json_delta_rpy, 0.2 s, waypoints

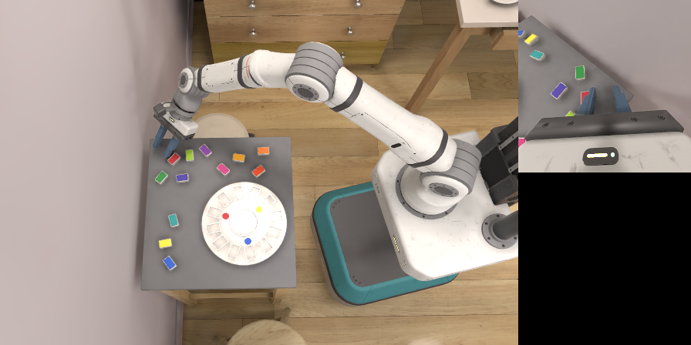R 713 -290 829, 59 39 -71, 55 -84 0, 32. Base. Camera 570 260 2072, -7 -32 -95, -97 24 0

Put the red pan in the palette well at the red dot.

{"arm": {"position": {"x": -22.5, "y": 28.8, "z": 18.1}, "rotation": {"roll": 0.0, "pitch": 0.0, "yaw": 1.3}}}
